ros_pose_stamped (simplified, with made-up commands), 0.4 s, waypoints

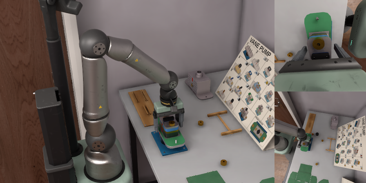R 335 64 942, 0 0 -100, -100 0 0, 96. Base. Camera -107 -1229 1993, 20 82 -54, 96 -27 -5
pose: {position: {x: 0.3349, y: 0.0638, z: 0.9423}, orientation: {x: -0.707, y: 0.707, z: 0.001, w: 0.001}}
gripper: {position: 0.0958}
base: {forward: 0.0000, left: 0.0000, turn_left: 0.000}

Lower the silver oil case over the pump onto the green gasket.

pose: {position: {x: 0.3487, y: 0.0809, z: 1.0080}, orientation: {x: -0.707, y: 0.707, z: 0.001, w: 0.002}}
base: {forward: 0.0001, left: 0.0001, turn_left: 0.000}
